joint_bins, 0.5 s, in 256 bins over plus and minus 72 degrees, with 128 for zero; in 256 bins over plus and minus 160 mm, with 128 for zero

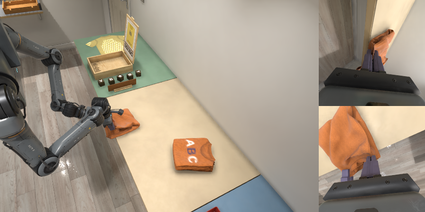R joints 0 4 -23 104 -26 -94 -112, 412 -86 876, 18 -2 -98, -31 -95 -4, 2. L joints 43 25 -126 94 60 -48 -26, 401 36 829, 81 -29 -51, 53 -2 85, 7. Torso joints 613. Base. Camera 222 -883 1861, 38 59 -71, 87 -49 5

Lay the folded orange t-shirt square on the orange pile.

125 135 125 130 124 134 126 0 128 128 128 128 128 128 128 16 128 128 128 128
